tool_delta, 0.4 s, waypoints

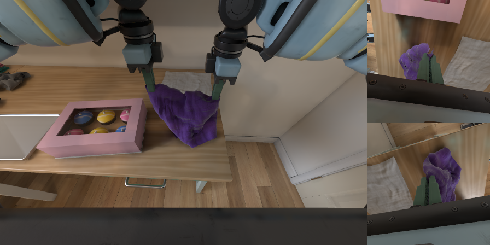R 99 246 303, -1 100 0, -7 0 -100, 4. L -96 222 310, 1 100 -1, 2 1 100, 2. Base. Head 0 52. Camera 401, 0 79 62, 100 0 0

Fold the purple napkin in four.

R506483448500500498502 L505516456500500500498 B500500500 E500500
